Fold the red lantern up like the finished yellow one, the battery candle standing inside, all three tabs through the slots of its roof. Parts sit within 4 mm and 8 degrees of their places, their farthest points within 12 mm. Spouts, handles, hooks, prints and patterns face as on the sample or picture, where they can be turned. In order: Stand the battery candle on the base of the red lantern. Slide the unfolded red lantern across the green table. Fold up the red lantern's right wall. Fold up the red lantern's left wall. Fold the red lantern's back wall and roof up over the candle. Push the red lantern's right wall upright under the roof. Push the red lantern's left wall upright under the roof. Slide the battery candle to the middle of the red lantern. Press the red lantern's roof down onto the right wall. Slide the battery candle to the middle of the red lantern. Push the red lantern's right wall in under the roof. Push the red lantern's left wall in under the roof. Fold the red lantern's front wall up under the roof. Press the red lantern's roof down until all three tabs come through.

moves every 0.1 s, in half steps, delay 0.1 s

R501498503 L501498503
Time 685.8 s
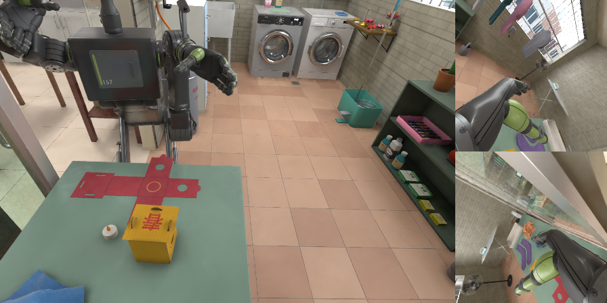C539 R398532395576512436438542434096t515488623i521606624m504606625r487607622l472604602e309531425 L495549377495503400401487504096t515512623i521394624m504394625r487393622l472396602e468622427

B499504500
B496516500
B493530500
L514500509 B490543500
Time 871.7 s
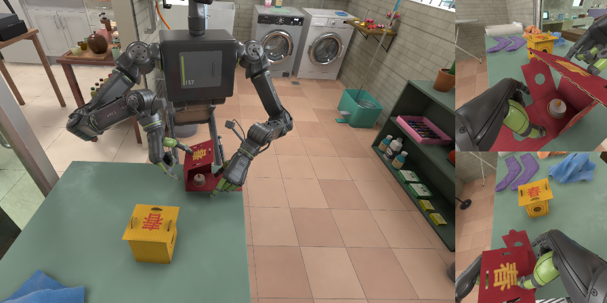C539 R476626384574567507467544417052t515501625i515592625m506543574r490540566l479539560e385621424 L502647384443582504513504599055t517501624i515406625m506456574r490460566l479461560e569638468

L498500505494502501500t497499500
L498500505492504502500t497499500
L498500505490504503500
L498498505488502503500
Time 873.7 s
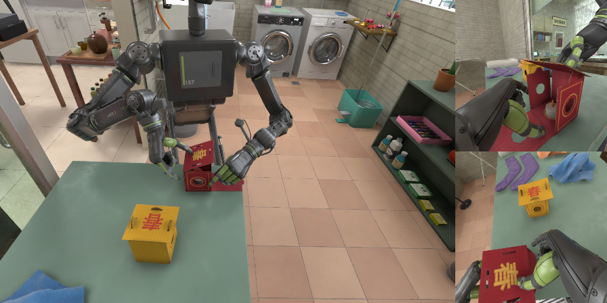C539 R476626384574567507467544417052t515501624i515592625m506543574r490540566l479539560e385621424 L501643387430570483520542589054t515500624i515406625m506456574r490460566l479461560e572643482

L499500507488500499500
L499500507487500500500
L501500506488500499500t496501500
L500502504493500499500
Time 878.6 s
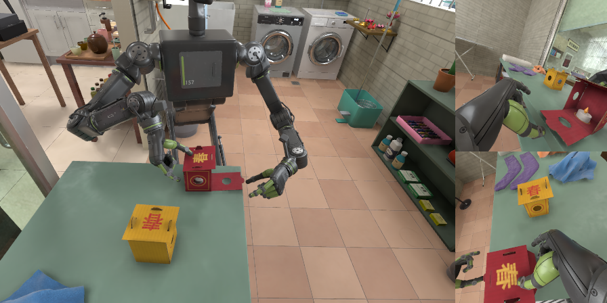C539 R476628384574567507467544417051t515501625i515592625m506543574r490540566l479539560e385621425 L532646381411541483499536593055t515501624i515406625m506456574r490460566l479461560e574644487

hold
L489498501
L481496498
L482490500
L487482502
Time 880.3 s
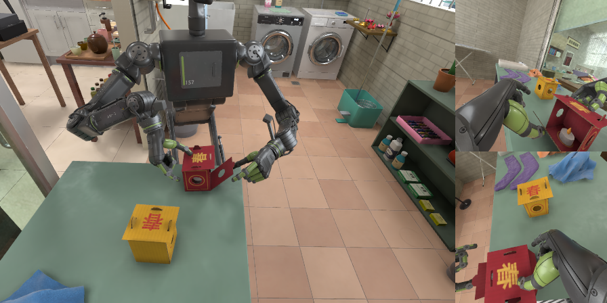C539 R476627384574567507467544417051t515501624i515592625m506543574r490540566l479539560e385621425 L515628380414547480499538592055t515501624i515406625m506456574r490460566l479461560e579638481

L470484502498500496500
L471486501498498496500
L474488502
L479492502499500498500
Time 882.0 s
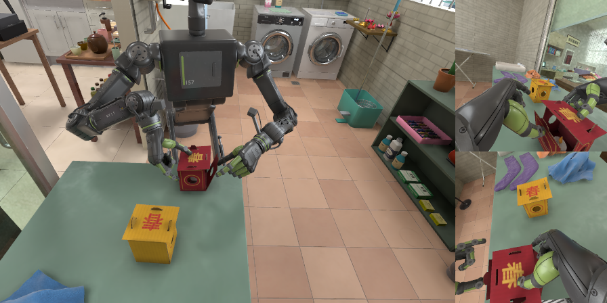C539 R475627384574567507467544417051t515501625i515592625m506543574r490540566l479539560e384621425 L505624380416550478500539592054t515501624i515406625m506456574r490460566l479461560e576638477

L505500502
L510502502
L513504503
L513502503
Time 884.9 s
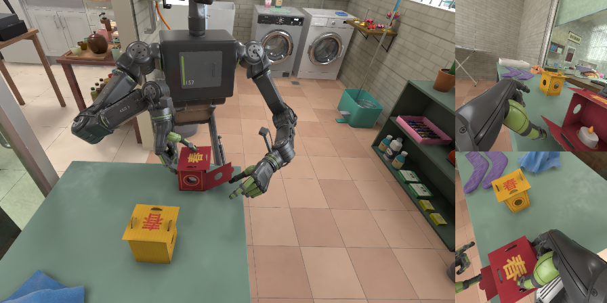C539 R476627390570571494442551436052t515501625i515592625m506543574r490540566l479539560e393620418 L515637371417553481503537593069t515511623i515396624m506456574r490460566l479461560e574638474

L473502453512512488500
L464498458514516484500
L456496466516518483500
R499498503 L450494480518520482500
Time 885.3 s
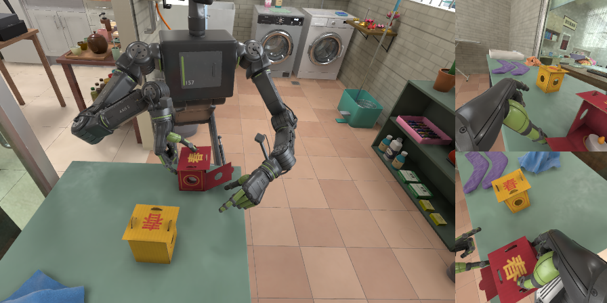C539 R476627390570571494442551436052t515501625i515592625m506543574r490540566l479539560e393620418 L508638362422562497517526595072t515513623i515394623m506456574r490460566l479461560e568630458

L445496498520520481500
L448500517519520480500
L452504530516518483500
L459508538512514488500
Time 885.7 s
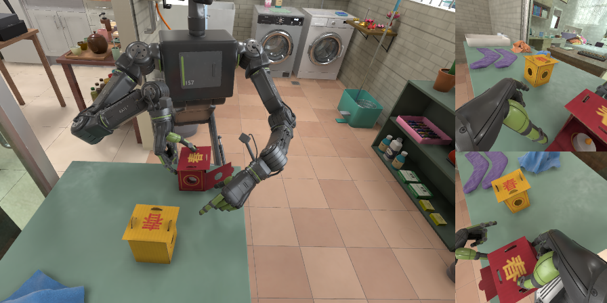C539 R475627390570571494443551436052t515501625i515592625m506543574r490540566l479539560e392620419 L497639365432571518534508594072t515513623i515394623m506456574r490460566l479461560e563622449

L465512542507508492500
L469516542
L475516539e511514517
L478512533e509510513
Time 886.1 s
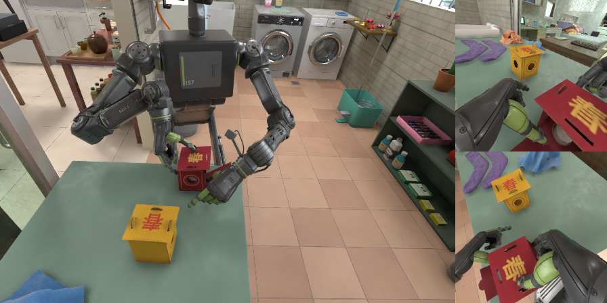C539 R475627390570571494443551436052t515501625i515592625m506543574r490540566l479539560e392619419 L490643373436573523537504593072t515513623i515394623m506456574r490460566l479461560e564625451

L482510527e501512511
L487508520
L491504513
L495502509
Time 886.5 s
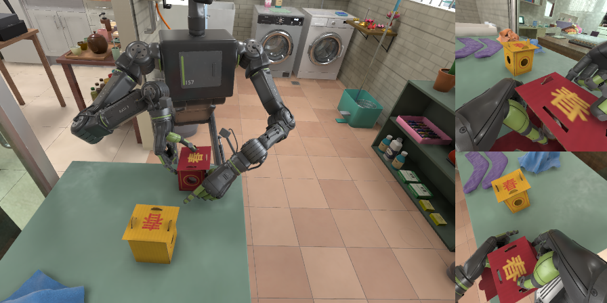C539 R475627390570571494442551436052t515501625i515592625m506543574r490540566l479539560e392619419 L486645377436573523537504593072t515513623i515394623m506456574r490460566l479461560e565627453

hold
hold
hold
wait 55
L496498502
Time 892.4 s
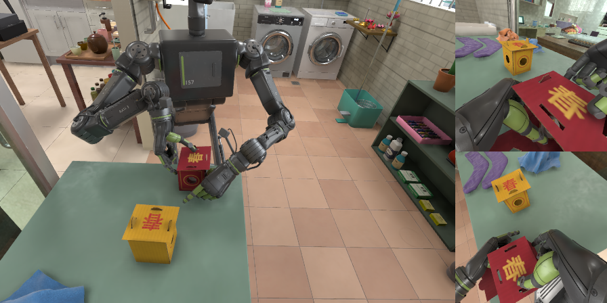C539 R475627390570571494442551436052t515501625i515592625m506543574r490540566l479539560e392619419 L486645378436573523537504593072t515513623i515394623m506456574r490460566l479461560e565627454

L491496500
L491496500
L494498501
L496498502
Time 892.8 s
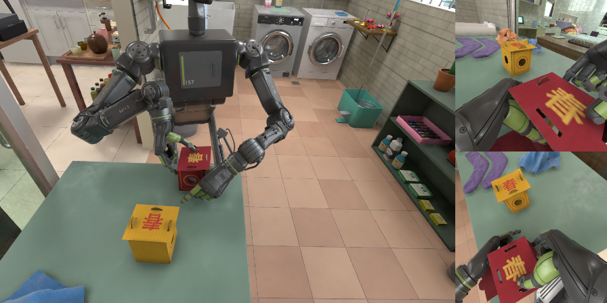C539 R475627390570571494442551436052t515501625i515592625m506543574r490540566l479539560e392619419 L484645377436573523537504593072t515513623i515394623m506456574r490460566l479461560e564627453

hold
hold
hold
hold
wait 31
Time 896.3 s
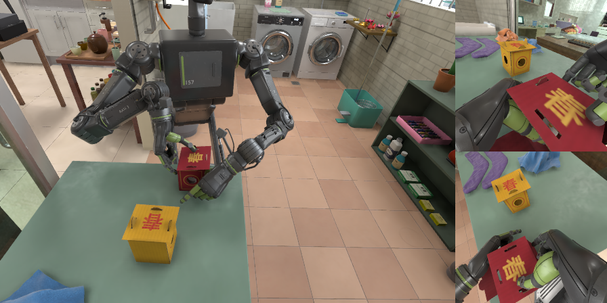C539 R475627390570571494442551436052t515501625i515592625m506543574r490540566l479539560e392619419 L484645377436573523537504593072t515513623i515394623m506456574r490460566l479461560e564627453

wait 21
L505498502
L511498499
L517494489
L523488478
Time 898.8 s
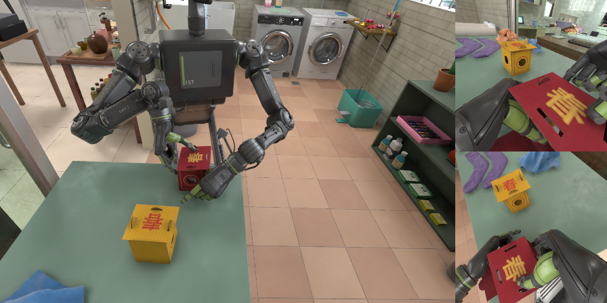C539 R475627390570571494442551436052t515501625i515592625m506543574r490540566l479539560e392619419 L486645377436573523537504593072t515513623i515394623m506456574r490460566l479461560e564627453

L528482471
L532478464
L535478463498498501500
L537478466495496504500
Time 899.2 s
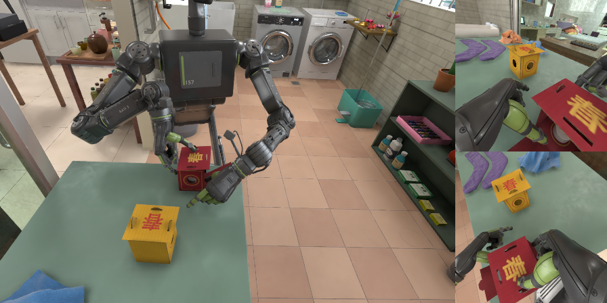C539 R475627390570571494442551436052t515501625i515592625m506543574r490540566l479539560e392619419 L492641369436573523537504593072t515513623i515394623m506456574r490460566l479461560e563622449

L541482471489490510500
L546488475485482514500
L540498487486482516500
L531502496486486513500
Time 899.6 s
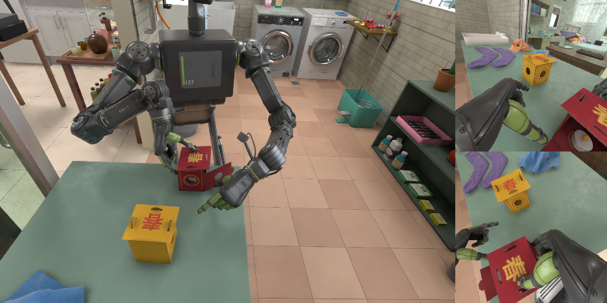C539 R475627390570571494443551436052t515501625i515592625m506543574r490540566l479539560e392619419 L501638362428569510528515595072t515513623i515394623m506456574r490460566l479461560e566625452

L529504499487488511500
L529502504488488512500
L535504516486484516500
L543502528484480517500
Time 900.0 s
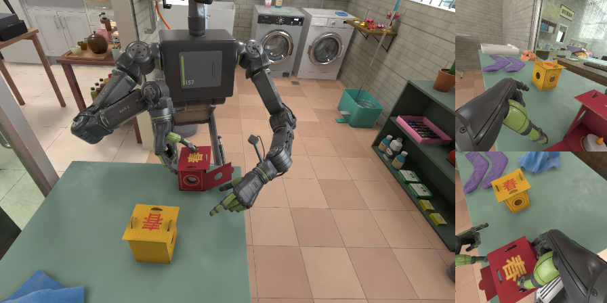C539 R475627390570571494443551436052t515501625i515592625m506543574r490540566l479539560e392619419 L507639362422562497517526595072t515513623i515394623m506456574r490460566l479461560e568632461

L539492539485482514500
L528482540486488513500e526524558
L516482532491492509500e520512541
L507484523495496504500
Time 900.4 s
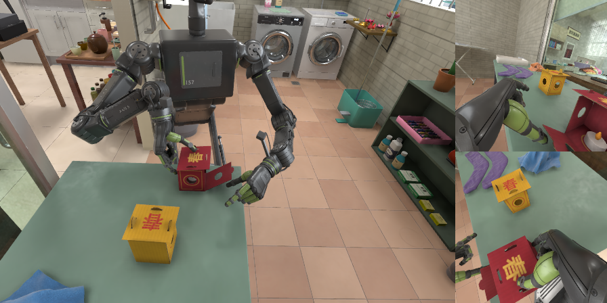C539 R476627390570571494443551436052t515501625i515592625m506543574r490540566l479539560e392620419 L514637369417552481502538593072t515513623i515394623m506456574r490460566l479461560e574638474

L499484512497498504500
L495486504
L494488501
L491486500
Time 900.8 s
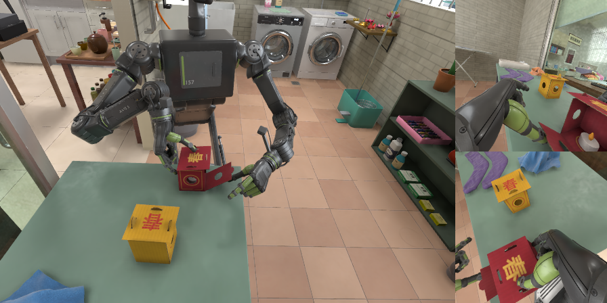C539 R475627390570571494442551436052t515501625i515592625m506543574r490540566l479539560e392619419 L514634371416550478500539592072t515513623i515394623m506456574r490460566l479461560e574638475

L489486501
L490486503
L488486503
L487486502
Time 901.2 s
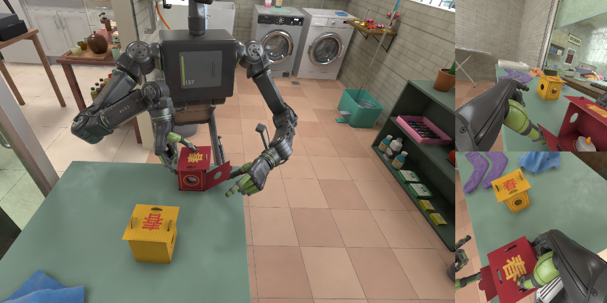C539 R476627390570571494442551436052t515501625i515592625m506543574r490540566l479539560e392619419 L512632371416550479500539592072t515513623i515394623m506456574r490460566l479461560e574637474

L487486502
L487486502
L487488502
L486488503
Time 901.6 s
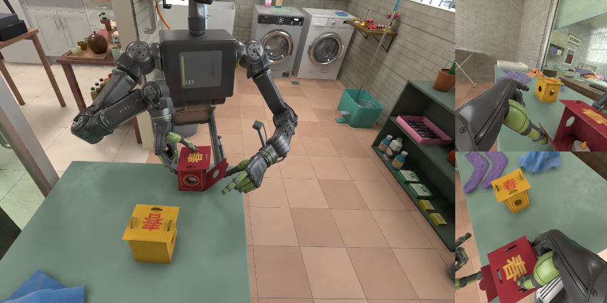C539 R475627390570571494442551436052t515501625i515592625m506543574r490540566l479539560e392619419 L509629371416550479500539592072t515513623i515394623m506456574r490460566l479461560e574636472

L485488501
L485490501
L486492503
L486492503
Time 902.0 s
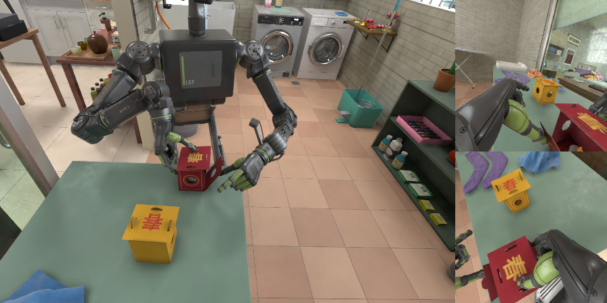C539 R475627390570571494442551436052t515501625i515592625m506543574r490540566l479539560e392619419 L506628371416550479500539592072t515513623i515394623m506456574r490460566l479461560e573636471

L487492502
L487494502
L487494502
L490494503
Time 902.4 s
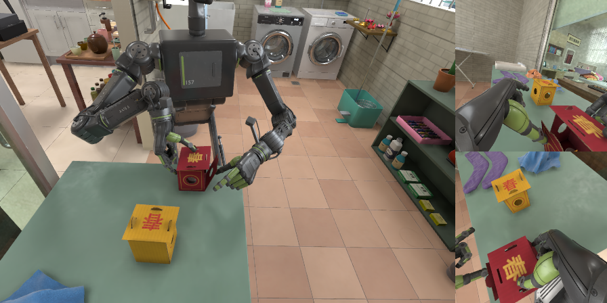C539 R475627390570571494442551436052t515501625i515592625m506543574r490540566l479539560e392619419 L503627371416550479500539592072t515513623i515394623m506456574r490460566l479461560e572637470

L492496502
L492496502t500499500
hold
hold
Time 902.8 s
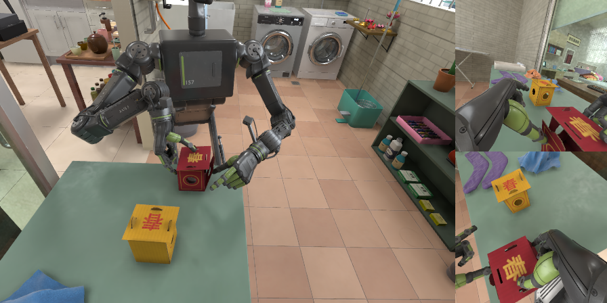C539 R475627390570571494442551436052t515501625i515592625m506543574r490540566l479539560e392619419 L501626371416550479500539592072t515512623i515394623m506456574r490460566l479461560e571637469

hold
Lt501500500
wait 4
Ri501500501
hold
hold
Ri500499500
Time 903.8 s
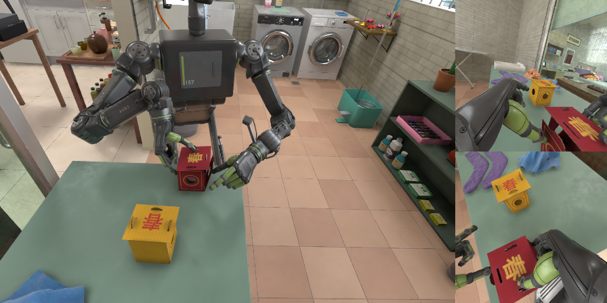C539 R475627390570571494442551436052t515501625i515593626m506543574r490540566l479539560e392619419 L501626371416550479500539592072t515512623i515394623m506456574r490460566l479461560e571637469

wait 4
Lt500500499
hold
Lt500499500
Ri500500499 Lt500500501
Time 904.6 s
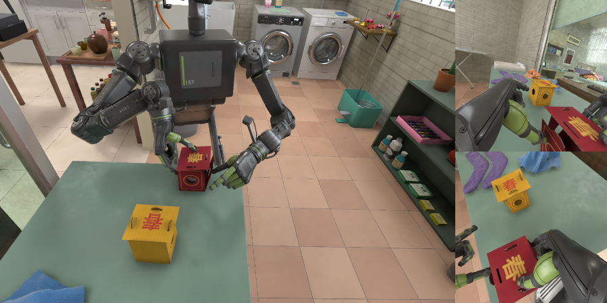C539 R475627390570571494442551436052t515501625i515592626m506543574r490540566l479539560e392619419 L501626371416550479500539592072t515512622i515394623m506456574r490460566l479461560e571637469

hold
hold
hold
Ri500500501
hold
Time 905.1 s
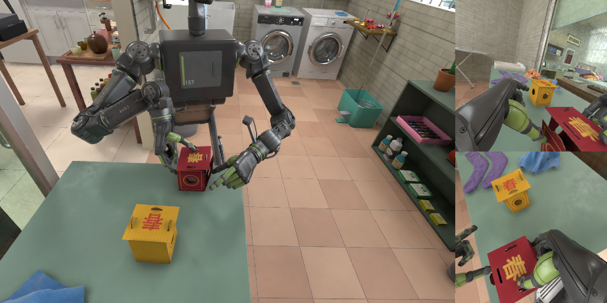C539 R475627390570571494442551436052t515501625i515593626m506543574r490540566l479539560e392619419 L501626371416550479500539592072t515512623i515394623m506456574r490460566l479461560e571637469

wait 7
Ri500499499
hold
hold
hold
hold
Ri500500501
hold
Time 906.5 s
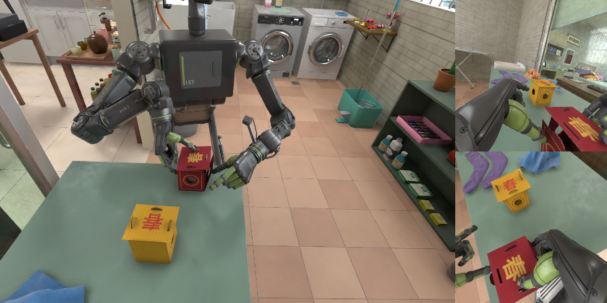C539 R475627390570571494442551436052t515501625i515592625m506543574r490540566l479539560e392619419 L501626371416550479500539592072t515512623i515394623m506456574r490460566l479461560e571637469

hold
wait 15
Ri501499499
hold
hold
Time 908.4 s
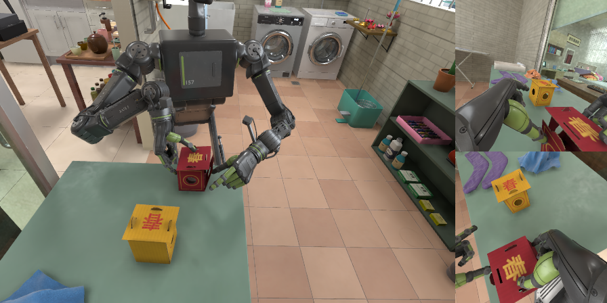C539 R475627390570571494442551436051t515501625i516592625m506543574r490540566l479539560e392619419 L501626371416550479500539592072t515512623i515394623m506456574r490460566l479461560e571637469

hold
Ri499500501
hold
hold
hold
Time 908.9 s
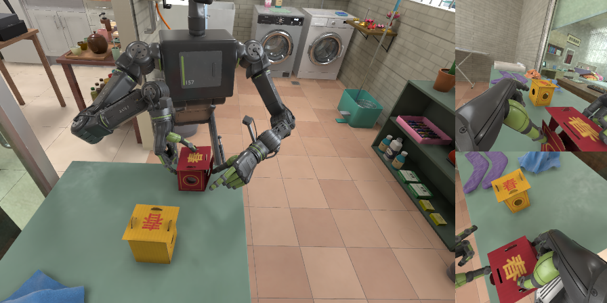C539 R475627390570571494442551436052t515501625i515593625m506543574r490540566l479539560e392619419 L501626371416550479500539592072t515512623i515394623m506456574r490460566l479461560e571637469

hold
hold
hold
hold
hold
Ri501499500
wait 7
Ri499500500
hold
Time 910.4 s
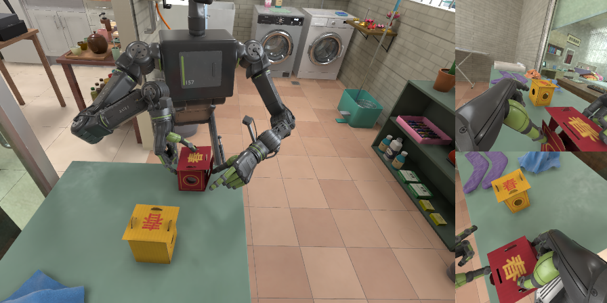C539 R475627390570571494442551436052t515501625i515592625m506543574r490540566l479539560e392619419 L501626371416550479500539592072t515512623i515394623m506456574r490460566l479461560e571637469

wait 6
Ri501499500
hold
hold
hold
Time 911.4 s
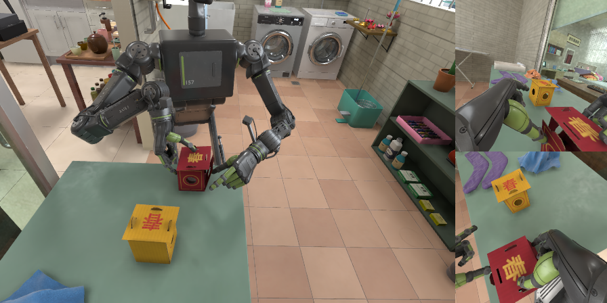C539 R475627390570571494442551436051t515501625i515592625m506543574r490540566l479539560e392619419 L501626371416550479500539592072t515512623i515394623m506456574r490460566l479461560e571637469

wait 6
Ri500500501
hold
Ri499500500
hold
hold
hold
hold
Ri501500500
hold
hold
hold
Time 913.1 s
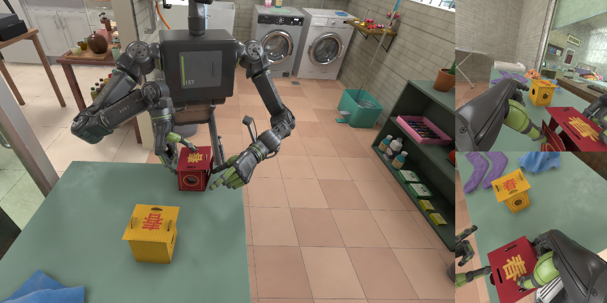C539 R475627390570571494442551436052t515501625i515592625m506543574r490540566l479539560e392619419 L501626371416550479500539592072t515512623i515394623m506456574r490460566l479461560e571637469

Ri500499500
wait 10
Ri499499500
hold
hold
hold
hold
hold
Ri501500501
hold
hold
Ri501499500
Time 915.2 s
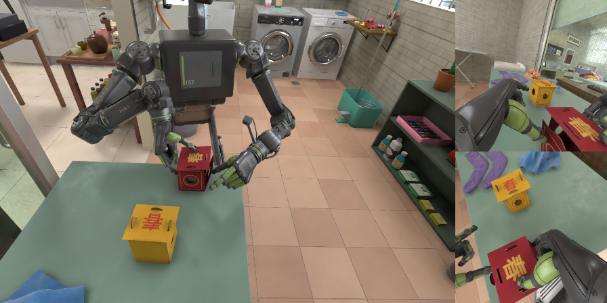C539 R475627390570571494442551436052t515501625i515592626m506543574r490540566l479539560e392619419 L501626371416550479500539592072t515512623i515394623m506456574r490460566l479461560e571637469

hold
hold
Ri500500499
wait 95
L495498503
L492496502
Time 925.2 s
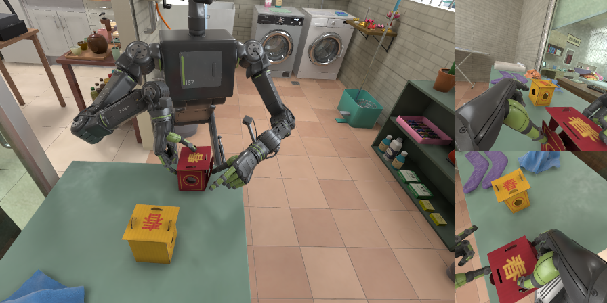C539 R475627390570571494442551436052t515501625i515592625m506543574r490540566l479539560e392619419 L501626371416550479500539592072t515512623i515394623m506456574r490460566l479461560e571637469

L490496503
L490496503
L490498503
L492498502
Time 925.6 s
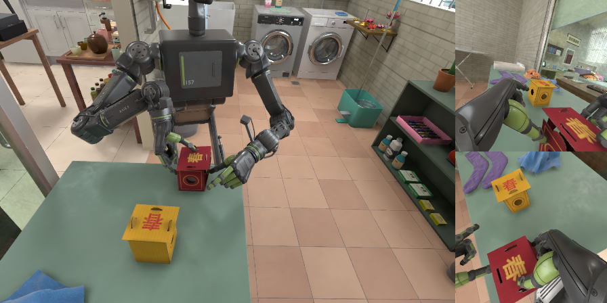C539 R475627390570571494442551436052t515501625i515592625m506543574r490540566l479539560e392619419 L499626371416550479500539592072t515512623i515394623m506456574r490460566l479461560e570637469

L492498502
L492498502
L495498503t500501500
L496498502
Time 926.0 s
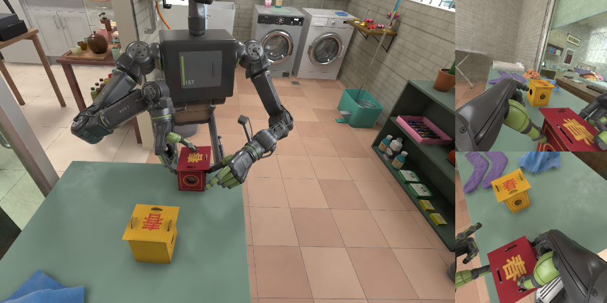C539 R475627390570571494442551436052t515501625i515592625m506543574r490540566l479539560e392619419 L497626371416550479500539592072t515512623i515394623m506456574r490460566l479461560e569637468

hold
hold
hold
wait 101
R499500503e497494499
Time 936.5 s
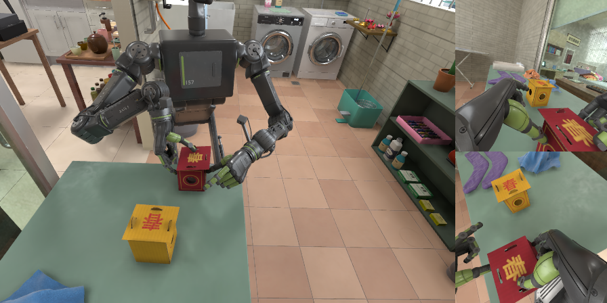C539 R475627390570571494442551436052t515501625i515592625m506543574r490540566l479539560e392619419 L497626370416550479500539592072t515513623i515394623m506456574r490460566l479461560e569638468

R499504503500502500500e492490497
R499506503501504502500e494488496
R497504504501506502500e496490495
R497506504501506502500e499494498
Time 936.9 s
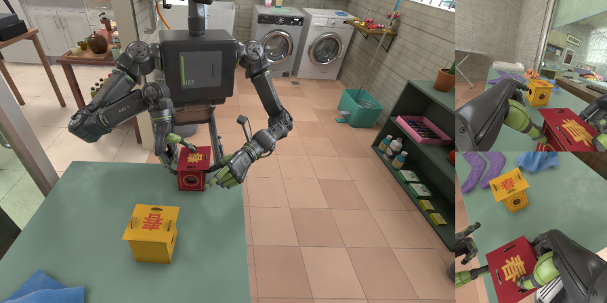C539 R475628390569572492440551438053t516500624i515592625m506543574r490540566l479539560e391617418 L497626371416550479500539592072t515513623i515394623m506456574r490460566l479461560e569638468

R500506504499506503500
R499504503t498503500
Rt498504500 Lt500499500
Rt497505500
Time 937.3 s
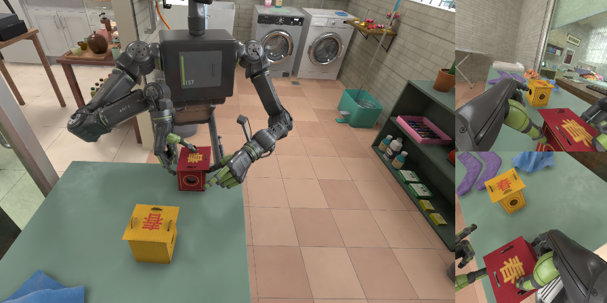C539 R474629390569572491438551440054t516499624i515592625m506543574r490540566l479539560e391617418 L497626370416550479500539592072t515513623i515394623m506456574r490460566l479461560e569638468

Rt498504500
Rt498505500
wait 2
R501500502t498505501
hold
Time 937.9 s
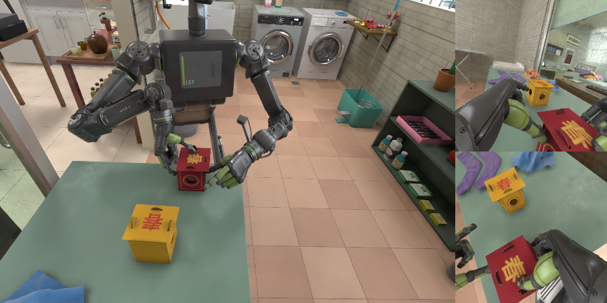C539 R475629390569572491438551440052t515500624i515592625m506543574r490540566l479539560e391617418 L497626371416550479500539592071t515512623i515394623m506456574r490460566l479461560e569638468

hold
hold
Rt498505500
hold
hold
hold
hold
hold
hold
hold
hold
hold
Rt498504501
Rt497504501
hold
hold
hold
Rt498505500
hold
hold
hold
hold
hold
hold
hold
hold
Rt498504500
hold
hold
hold
hold
hold
hold
Rt498505500
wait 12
Rt498504500
hold
hold
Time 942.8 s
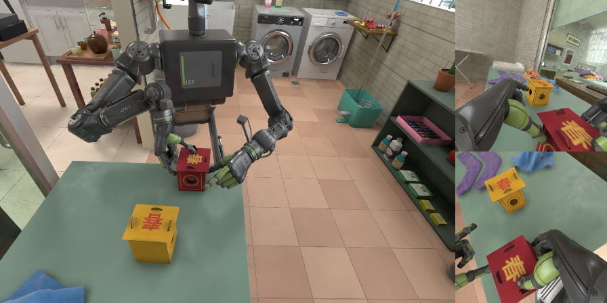C539 R475629390569572491438551440052t515501624i515592625m506543574r490540566l479539560e391617418 L497626371416550479500539592071t515512623i515394623m506456574r490460566l479461560e569638468

hold
hold
hold
hold
hold
hold
Rt498505501
hold
hold
hold
hold
Rt498504500
hold
hold
hold
hold
hold
hold
hold
Rt499504500
hold
hold
hold
hold
hold
hold
Rt499504501
hold
hold
hold
Rt500504500
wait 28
Rt500503500
hold
Rt499503500
hold
hold
hold
hold
Rt499503501
hold
hold
hold
Rt499504500
hold
hold
hold
hold
hold
hold
hold
hold
hold
hold
R501496502 L504498503
R501492502 L505498502
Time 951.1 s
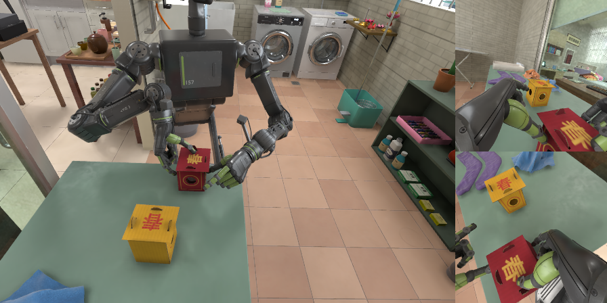C539 R475629390569572491438551440052t516501624i515592625m506543574r490540566l479539560e391617418 L497626371416550479500539592071t515512623i515394623m506456574r490460566l479461560e569638468

R501490502 L508498503
R498490501 L508498503
R499492503500500500500t500499500
Rt500497500
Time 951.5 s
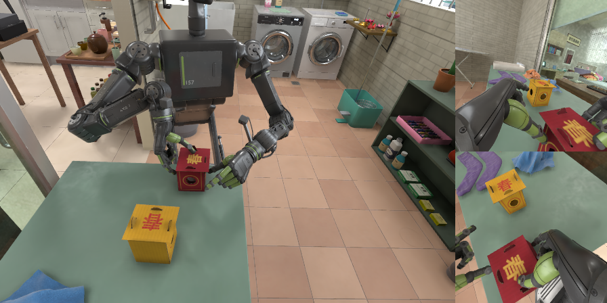C539 R474628390568572490438551440048t515504625i515592625m506543574r490540566l479539560e391617417 L498626371416550479500539592071t515512623i515394623m506456574r490460566l479461560e570637469

hold
hold
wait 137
R496488502e496488495 L512496501
R491480500t500494500i500505501e488478495 L521496503
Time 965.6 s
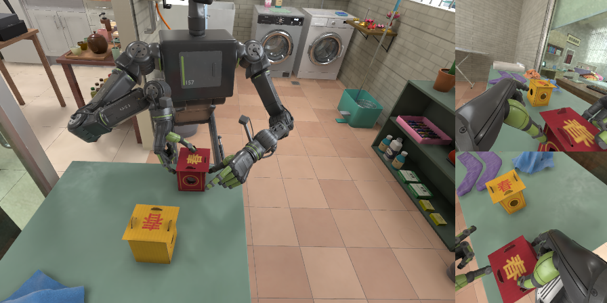C539 R474627390568572491438551440051t515502625i515592625m506543574r490540566l479539560e391616417 L498626371416550479500539592071t515512623i515394623m506456574r490460566l479461560e570637469

R484484495499498498500t500486498i500512499e478482504 L527494505
R476492487496496495500i500512498 L530494507502500499500
R465494479495496494500 L539490512
R455490476491494491500i500503499 L549484514
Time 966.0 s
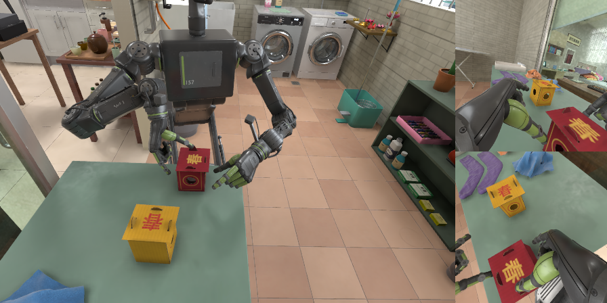C539 R470625388570571490440551438069t515489623i515604624m506543574r490540566l479539560e383613420 L505625371417551479500538592071t515512623i515394623m506456574r490460566l479461560e574635471

R451486477490492489500i500501500 L552486515502498499500
R451482482489492487500 L552486515
R453476485488492486500 L552484515502500499500
R452474488488492486500 L552484515502500499500
